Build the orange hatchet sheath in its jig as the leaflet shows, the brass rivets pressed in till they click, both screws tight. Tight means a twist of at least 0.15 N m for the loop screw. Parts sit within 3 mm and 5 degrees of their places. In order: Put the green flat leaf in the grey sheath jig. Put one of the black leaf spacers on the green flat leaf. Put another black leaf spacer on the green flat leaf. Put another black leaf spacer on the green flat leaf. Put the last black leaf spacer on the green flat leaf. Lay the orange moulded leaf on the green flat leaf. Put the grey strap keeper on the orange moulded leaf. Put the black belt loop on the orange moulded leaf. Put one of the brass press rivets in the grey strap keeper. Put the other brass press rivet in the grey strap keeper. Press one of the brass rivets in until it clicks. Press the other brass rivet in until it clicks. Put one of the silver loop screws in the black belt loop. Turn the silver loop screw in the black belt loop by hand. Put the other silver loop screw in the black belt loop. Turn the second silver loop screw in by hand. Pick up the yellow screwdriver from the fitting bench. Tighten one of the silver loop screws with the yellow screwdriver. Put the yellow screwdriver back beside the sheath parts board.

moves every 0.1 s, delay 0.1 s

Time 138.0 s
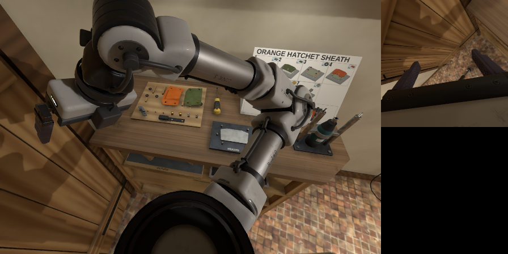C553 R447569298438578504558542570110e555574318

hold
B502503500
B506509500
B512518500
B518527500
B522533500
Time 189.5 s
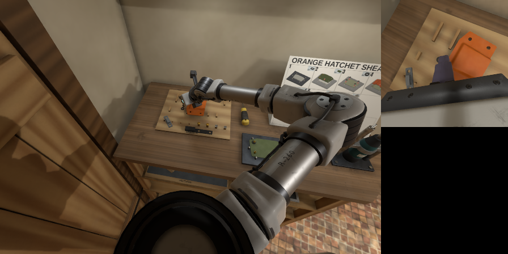C553 R494647397469579553587501549000e569567303

R496500500500489500500
R496501500500485500500
R495502501501482500500
R495503500501481500500
R495504500500480499500
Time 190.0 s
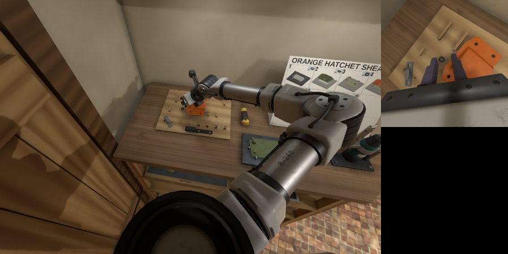C553 R491647396457579545573500569029e570571303

R495505500500480499500
R495505500500481500500
R495505499500483500500
R496504499501487500500
R496503500501491500500
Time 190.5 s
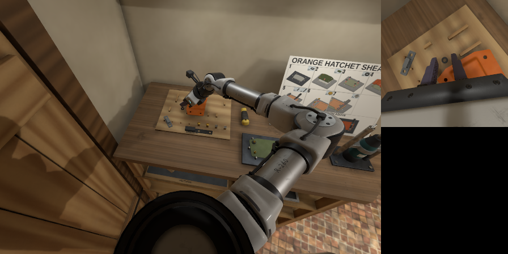C553 R489649396445579528546500589029e568583305

hold
hold
hold
R498506501500500499500
R495511502
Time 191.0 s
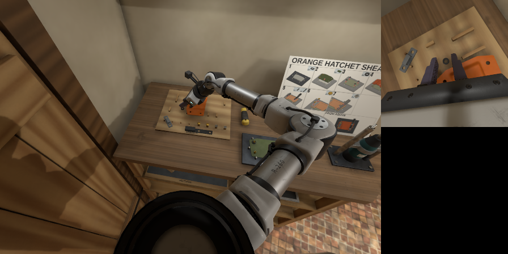C553 R488651396444579526541500591029e568585305

R494515502
R495516501
R497514501500499500500
R499511501
R500506500
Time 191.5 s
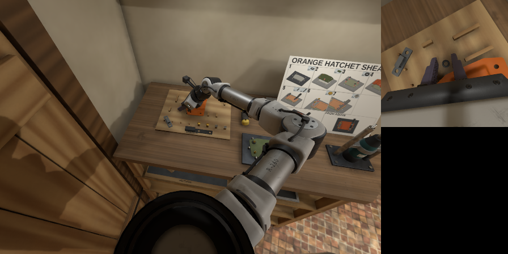C553 R486658397444579525541500591029e565589307

hold
hold
R500503500499500499471
hold
hold
hold
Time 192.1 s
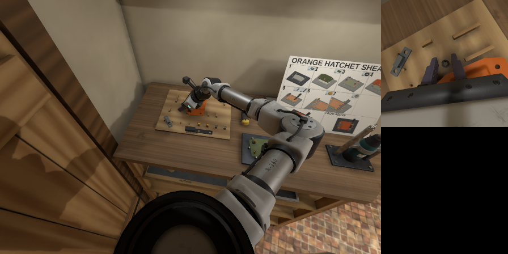C553 R486658397444579524540501592016e565589308

hold
hold
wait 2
R501495500
R503486498500501499500
R511476490497506499500
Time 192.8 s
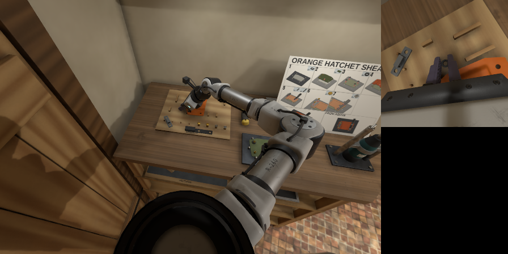C553 R486657397444579525541500591015e566587307

R522472481494512497500
R532473473489521495500
R538477468486529493500
R541483466486534491500
R542487465487537491500e500439478
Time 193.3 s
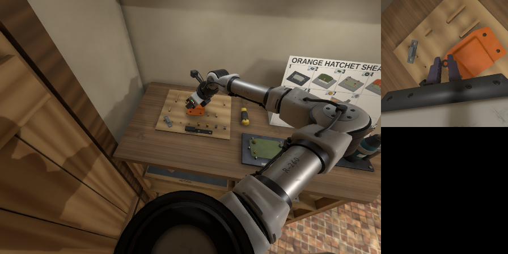C553 R500644385461588528570508571015e573560296

R541491465489539491500e504461475
R541495465492540492500e512490473
R541497465496540492500e516503471
R542498465498540491500e515502472
R541499465501540491500e510497476
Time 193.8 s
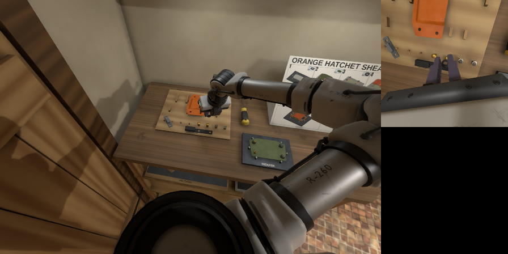C553 R522640367497595531600501509015e578551282

R541500464504540491500e512505475
R542502463508540491500e512509474
R543504462510539492500
R544507460513538492500
R543509460514535492500
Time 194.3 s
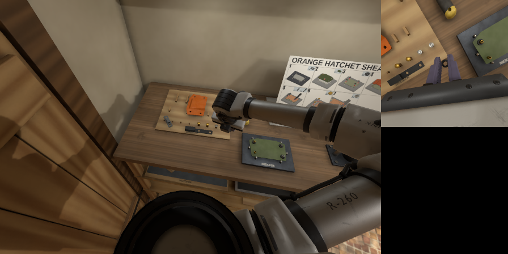C553 R544641349533589532581491442015e584554268

R539512463513529493500
R533514468511522494500
R524514477508513496500
R515511485504506498500
R508506493
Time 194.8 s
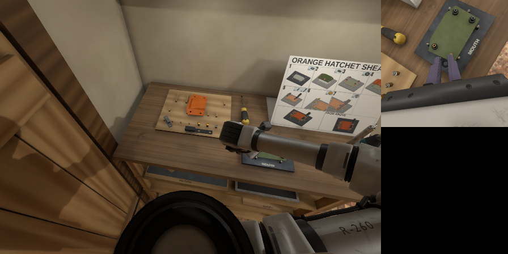C553 R561647333553578532551500414015e588560257

hold
hold
hold
R505502503
R510504505
R510506505
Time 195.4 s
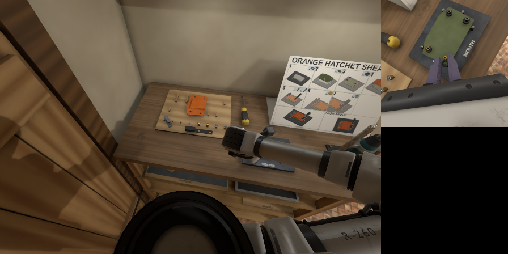C553 R564648333554578531551500414015e588561256

R506507503
R503507502e500502503
R501506501
R500506500
R499507500
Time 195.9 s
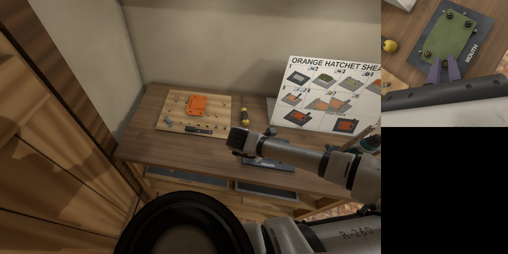C553 R566651334554578531551500414015e588562257

R500507500
R500505500
R500503500
hold
hold
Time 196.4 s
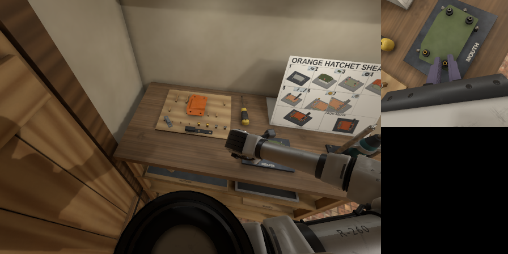C553 R566654334554578531551500414015e588564257

R500500500
hold
hold
hold
R500500500500500500510
R500500500500500500508
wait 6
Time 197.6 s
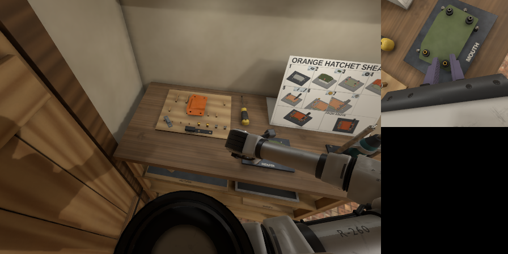C553 R566654334554578531551500414023e588564257

R500498500
R499493501
R496487505500499500500
R487481514500497500500
R478480524499493499500
R470482533499489498500
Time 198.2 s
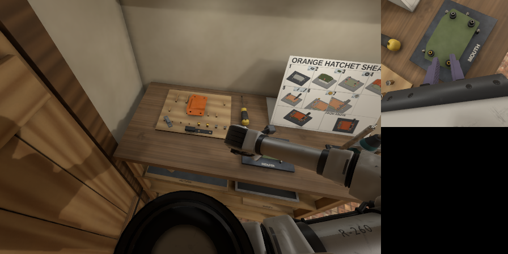C553 R562648338553578533553500415023e587560262

R465485538499486498540
R463488540499484498540e488492539
R462491540499483497540
R462493541499482497540
R461495541499482497540
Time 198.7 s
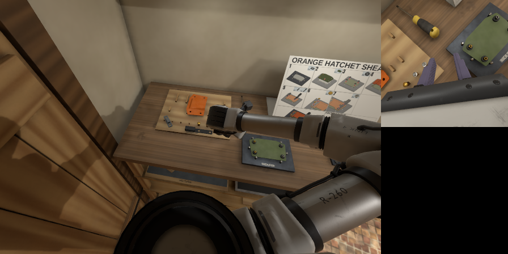C553 R544641357546577544574495432053e580558282

R462496541500482497540
R461498541500482497528
R461500540500482497500e482502532
R461502540500482497500e479501532
R462504540500483498500
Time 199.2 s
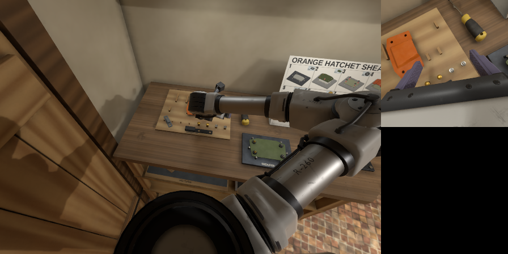C553 R523640378534575556591490459102e571559299

R464506538501485498500
R467508534501488498500
R473509528501491499500
R482508519
R490506511500498500500
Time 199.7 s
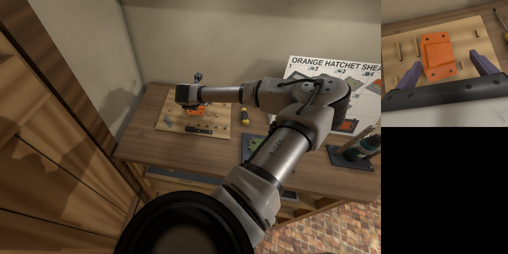C553 R507644395524574563597486480102e561564311

R496504505
hold
R500500500
hold
R500502501
R501507505501500500500
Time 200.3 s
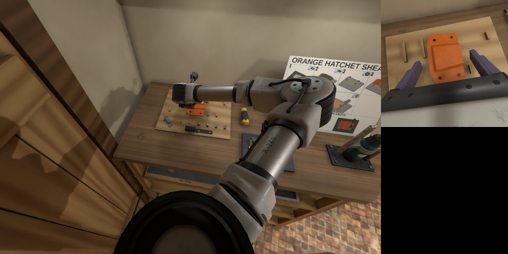C553 R505645397523574563597486480102e560565313

R502513507
R502517508e496509505
R501518506
R501515503
R502510501
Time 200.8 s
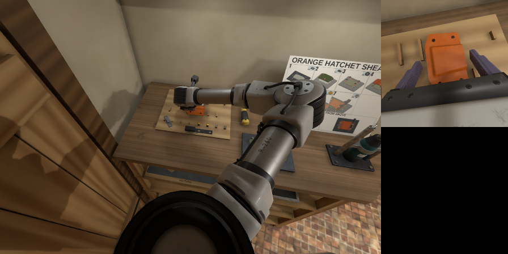C553 R505652400523574563597487480102e558570315

hold
hold
R500500500501500500460
R500500500500500500460
R500501500500500500460
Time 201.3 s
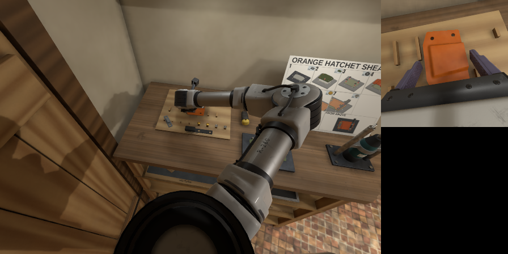C553 R506654400523573564597487480102e559571315

R500500500500500500460
R500500499500500500490
R500500500500500500490
R500500500500500500490
hold
hold
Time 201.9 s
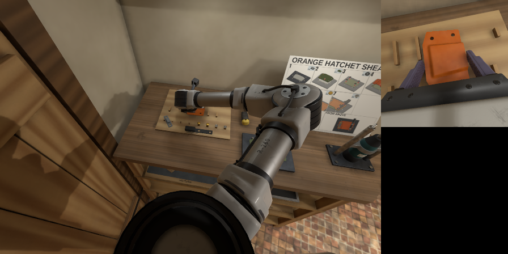C553 R506654400523573564597487480090e559571315

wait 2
R501493500
R503485497500502500500
R513479488500507500500
R524478478500513500500
R535481469500522500500e513485485
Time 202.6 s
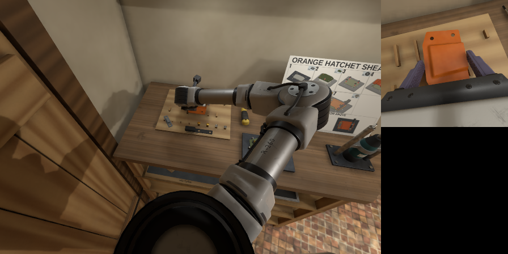C553 R511647396529573562595487471090e562566311

R541485463500529500500e509488488
R545489459500535500500
R546492458500537500500
R546495457500538500500
R546497457500538500500
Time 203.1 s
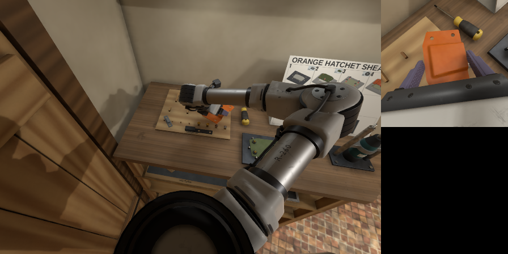C553 R533641376558573536563488424090e568564304

R546500456500538500500
R545502457500537500500e511498485
R544504457500536500500e509488485
R543506458500534500500e506482486
R539509462500528500500e508489484
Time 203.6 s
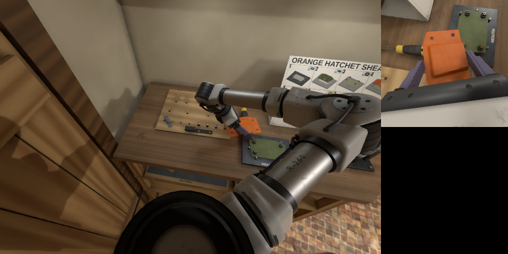C553 R556643354568573495506488401090e573562296

R533510468500521500500e511497481
R524510476500514500500
R515509485500507500500
R507505493
hold
